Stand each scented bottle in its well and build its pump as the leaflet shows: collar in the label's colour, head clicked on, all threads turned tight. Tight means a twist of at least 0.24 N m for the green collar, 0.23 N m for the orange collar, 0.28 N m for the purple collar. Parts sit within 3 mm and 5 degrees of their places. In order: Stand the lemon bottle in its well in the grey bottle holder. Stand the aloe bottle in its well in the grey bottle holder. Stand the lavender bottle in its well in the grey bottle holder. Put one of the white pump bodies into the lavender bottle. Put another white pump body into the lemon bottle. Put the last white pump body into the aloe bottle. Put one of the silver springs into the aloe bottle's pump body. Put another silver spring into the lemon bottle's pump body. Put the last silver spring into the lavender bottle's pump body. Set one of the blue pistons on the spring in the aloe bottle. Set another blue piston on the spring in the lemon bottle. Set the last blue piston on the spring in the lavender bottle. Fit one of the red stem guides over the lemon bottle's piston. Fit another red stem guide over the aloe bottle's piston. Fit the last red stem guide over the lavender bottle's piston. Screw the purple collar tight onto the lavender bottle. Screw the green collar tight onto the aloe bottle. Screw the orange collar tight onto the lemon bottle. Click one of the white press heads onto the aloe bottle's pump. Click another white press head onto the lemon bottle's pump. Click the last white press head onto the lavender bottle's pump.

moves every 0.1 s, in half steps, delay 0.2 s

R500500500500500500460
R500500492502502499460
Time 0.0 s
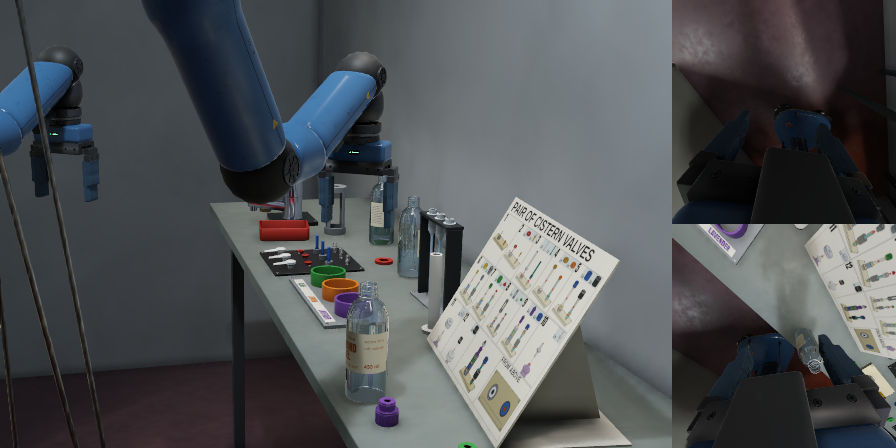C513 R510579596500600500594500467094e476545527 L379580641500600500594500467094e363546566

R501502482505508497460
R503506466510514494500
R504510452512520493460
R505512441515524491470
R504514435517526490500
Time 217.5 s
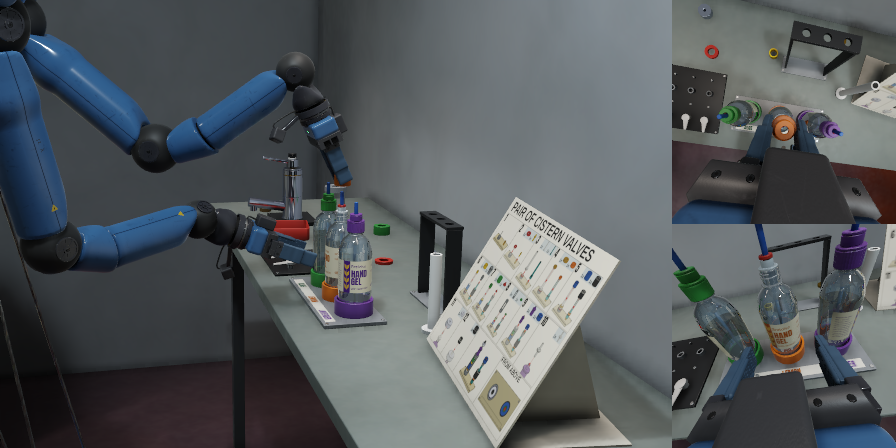C513 R488615679591534525526500403084e383592604 L505578684541591510525499403032e411563685

R500498500
R504500501 L500502500
R516502504 L500518500502500500500
R531504508500502500500 L499534498
R548506512 L499542498
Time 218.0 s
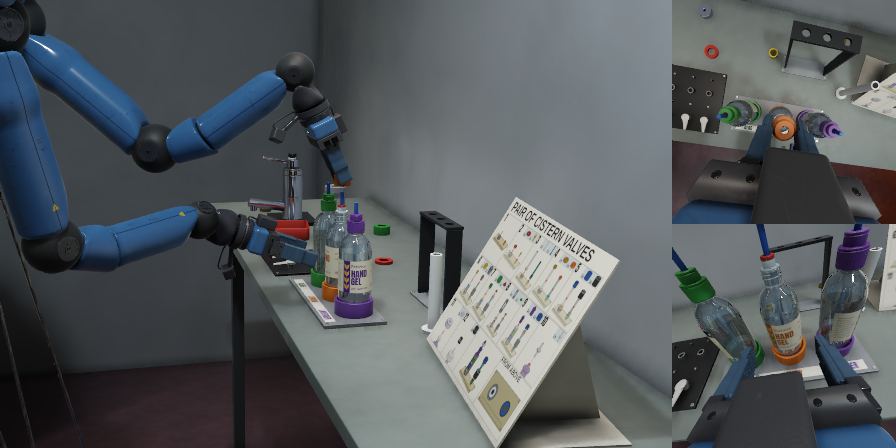C513 R490615680591534525526500403084e384592604 L505579684541591511525500403032e411564685

R558508515 L500542500
R558508515 L500534500
R552506515 L500526500
R539504510 L500522500
R523502506 L500520500
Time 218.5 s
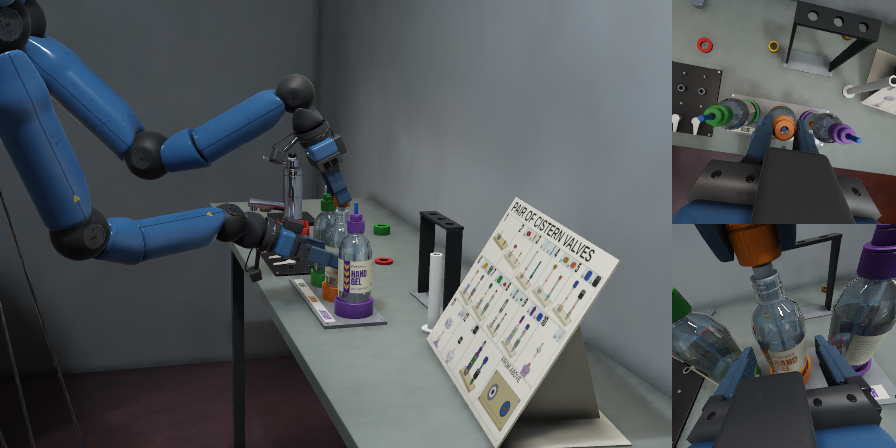C513 R505617684591534524525500403084e395587613 L505589683541591511526500403032e407567685

R510502502 L500520500
L498520500
L498512500
hold
R500500500498500500474
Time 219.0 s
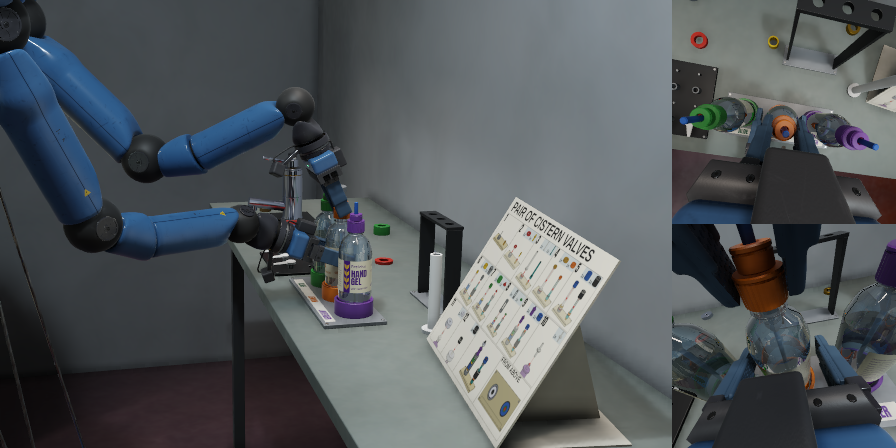C513 R508618684591534524525500403084e398586615 L505594683541591511526500403032e406568685

hold
hold
hold
hold
hold
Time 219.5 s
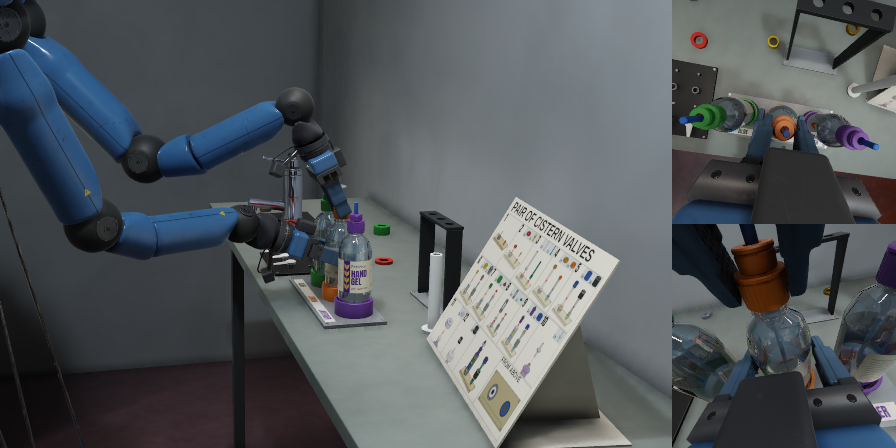C513 R508618684591534524525499403064e398586615 L505594684541591511526500403032e406569685

hold
hold
R500498500502500500495
L500502500500498500514
hold
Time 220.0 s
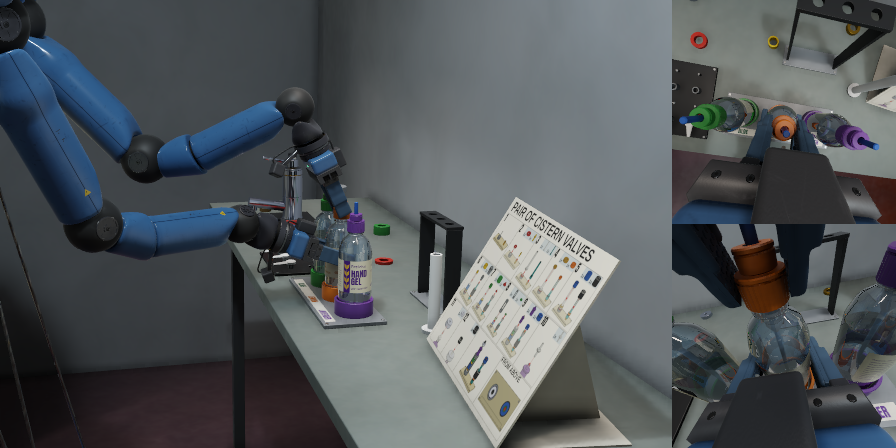C513 R508618684591534524525499403062e398586615 L505594683541591511525500403032e406569685

hold
R500500500500500500500
hold
hold
L500498500500500502500
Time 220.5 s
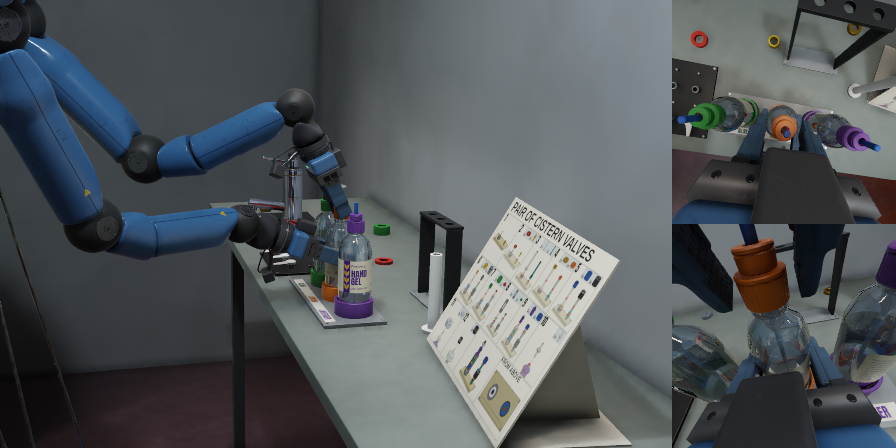C513 R508618684591534524525500403062e398586615 L505595684541591512526501404046e406569685

L500498500498500510500
L500500500495500519500
L498502500491500527500
L498502500490500531500
L500502500492500533500
